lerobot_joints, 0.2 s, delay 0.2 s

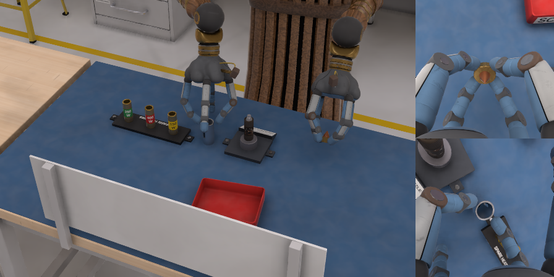R joints 69 28 -107 102 13 -70 121, 637 -126 82, 43 9 -90, 21 -98 0, 39, tips 0 -30 178, 123 0 174, -1 29 177, -125 0 173. L joints -30 -6 25 105 1 -60 139, 675 212 116, 63 -3 -77, 52 -72 46, 27, tips 0 24 178, 24 1 178, 0 -23 177, -23 0 178. Torso joints 677. Camera 2093 344 1307, -73 -24 -65, -29 96 -3
{"right_j1.pos": 69.0, "right_j2.pos": 27.7, "right_j3.pos": -106.8, "right_j4.pos": 102.0, "right_j5.pos": 13.0, "right_j6.pos": -70.2, "right_j7.pos": 121.3, "right_grip.pos": 20, "right_thumb_x.pos": 0.0, "right_thumb_y.pos": -29.6, "right_thumb_z.pos": 177.8, "right_index_x.pos": 122.8, "right_index_y.pos": 0.0, "right_index_z.pos": 174.2, "right_middle_x.pos": -0.8, "right_middle_y.pos": 28.7, "right_middle_z.pos": 177.2, "right_ring_x.pos": -124.6, "right_ring_y.pos": 0.0, "right_ring_z.pos": 173.2, "left_j1.pos": -29.8, "left_j2.pos": -6.0, "left_j3.pos": 24.7, "left_j4.pos": 105.3, "left_j5.pos": 0.6, "left_j6.pos": -60.4, "left_j7.pos": 138.9, "left_grip.pos": 14, "left_thumb_x.pos": 0.0, "left_thumb_y.pos": 24.2, "left_thumb_z.pos": 178.1, "left_index_x.pos": 24.3, "left_index_y.pos": 1.0, "left_index_z.pos": 178.1, "left_middle_x.pos": 0.1, "left_middle_y.pos": -22.8, "left_middle_z.pos": 177.4, "left_ring_x.pos": -22.8, "left_ring_y.pos": 0.2, "left_ring_z.pos": 178.1, "t1.pos": 676.9}

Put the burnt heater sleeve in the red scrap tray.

{"right_j1.pos": 64.6, "right_j2.pos": 27.9, "right_j3.pos": -103.8, "right_j4.pos": 108.1, "right_j5.pos": 14.2, "right_j6.pos": -77.5, "right_j7.pos": 120.9, "right_grip.pos": 24, "right_thumb_x.pos": 0.0, "right_thumb_y.pos": -33.1, "right_thumb_z.pos": 178.5, "right_index_x.pos": 145.0, "right_index_y.pos": 0.0, "right_index_z.pos": 158.3, "right_middle_x.pos": -0.1, "right_middle_y.pos": 33.0, "right_middle_z.pos": 178.9, "right_ring_x.pos": -144.6, "right_ring_y.pos": 0.0, "right_ring_z.pos": 158.4, "left_j1.pos": -29.8, "left_j2.pos": -5.9, "left_j3.pos": 24.8, "left_j4.pos": 105.3, "left_j5.pos": 0.6, "left_j6.pos": -60.5, "left_j7.pos": 138.9, "left_grip.pos": 6, "left_thumb_x.pos": 0.0, "left_thumb_y.pos": -6.4, "left_thumb_z.pos": 157.9, "left_index_x.pos": -18.8, "left_index_y.pos": 2.2, "left_index_z.pos": 146.1, "left_middle_x.pos": 0.0, "left_middle_y.pos": 19.3, "left_middle_z.pos": 144.9, "left_ring_x.pos": 20.1, "left_ring_y.pos": 1.6, "left_ring_z.pos": 146.1, "t1.pos": 676.6}
